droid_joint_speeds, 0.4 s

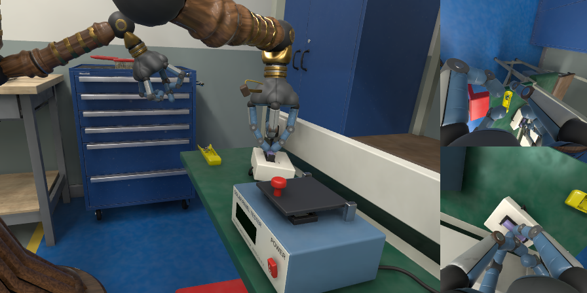R joints 16 49 -67 63 40 -95 -28, 754 -102 89, -5 -14 -99, 39 91 -15, 0, tips 0 25 143, 9 2 179, 0 33 127, -11 1 180. L joints -23 -17 23 132 3 -83 -122, 542 286 161, 54 5 -84, 47 81 35, 15, tips 0 0 179, 34 0 132, 0 -34 132, -34 0 132. Torso joints 464. Camera 391 -762 325, 30 90 -31, 95 -30 4

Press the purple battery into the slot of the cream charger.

[0.11, -0.01, 0.01, 0.33, 0.00, -0.24, 0.09, 1.00, 0.000, 0.000, 0.000, 0.024, -0.019, 0.010, 0.000, 0.000, 0.000, 0.014, -0.014, -0.007, 0.00, -0.02, 0.00, 0.02, 0.00, 0.01, 0.01, 0.92, 0.000, 0.000, 0.000, 0.000, 0.000, 0.000, 0.000, 0.000, 0.000, 0.000, 0.000, 0.000, 0.001]
